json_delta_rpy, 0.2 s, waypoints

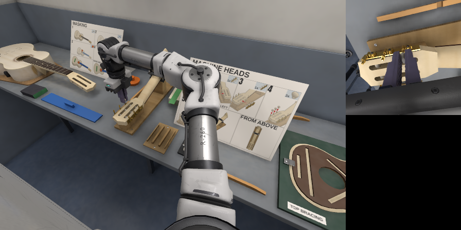R 642 477 961, 0 0 -100, 100 1 0, 7. Camera 243 36 1416, 63 31 -71, 45 -90 0

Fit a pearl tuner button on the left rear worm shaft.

{"arm": {"position": {"x": 0.0, "y": 0.0, "z": 3.0}, "rotation": {"roll": 0.0, "pitch": 0.0, "yaw": -0.5}, "grip": 0.18}}
